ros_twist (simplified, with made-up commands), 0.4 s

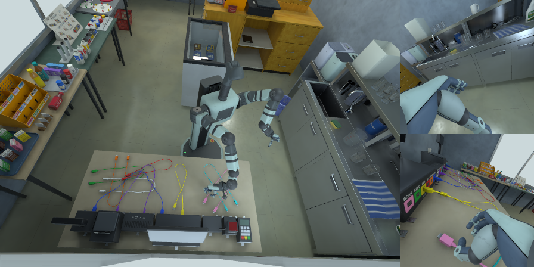R 557 -355 64, 24 -40 -88, -86 -51 0, 13, tips 14 22 90, 15 57 91, 5 37 62, -8 34 56. L 462 315 134, 42 0 -91, 0 -100 0, 81, tips 13 10 103, 18 -89 104, 3 -89 105, -11 -90 102. Base. Camera 755 -703 1336, -43 35 -83, 48 87 12

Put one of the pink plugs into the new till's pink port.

right_twist: {linear: {x: 0.002, y: 0.013, z: -0.022}, angular: {x: 0.00, y: 0.00, z: 0.00}}
right_gripper: {position: 0.013}
right_thumb: {thumb_x: 0.000, thumb_y: 0.000, thumb_z: 0.000}
right_index: {index_x: 0.000, index_y: 0.000, index_z: 0.000}
right_middle: {middle_x: 0.000, middle_y: 0.000, middle_z: 0.000}
right_ring: {ring_x: 0.000, ring_y: 0.000, ring_z: 0.000}
left_twist: {linear: {x: 0.000, y: 0.000, z: 0.000}, angular: {x: 0.00, y: 0.00, z: 0.00}}
left_gripper: {position: 0.081}
left_thumb: {thumb_x: 0.000, thumb_y: 0.000, thumb_z: 0.000}
left_index: {index_x: 0.000, index_y: 0.000, index_z: 0.000}
left_middle: {middle_x: 0.000, middle_y: 0.000, middle_z: 0.000}
left_ring: {ring_x: 0.000, ring_y: 0.000, ring_z: 0.000}
cmd_vel: {linear: {x: 0.000, y: 0.000}, angular: {z: 0.000}}
